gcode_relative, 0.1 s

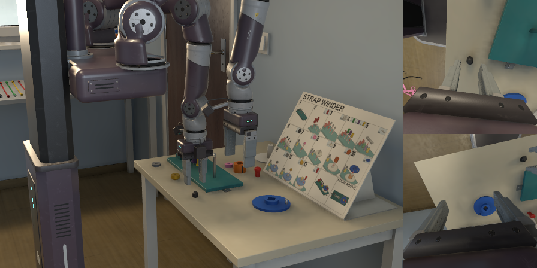R 295 -259 171, 0 0 -100, 0 100 0, 94. L 255 -62 45, 0 1 -100, 100 0 0, 39. Base. Camera -362 -1446 629, 40 87 -28, 91 -42 0

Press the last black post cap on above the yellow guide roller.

G4 P0
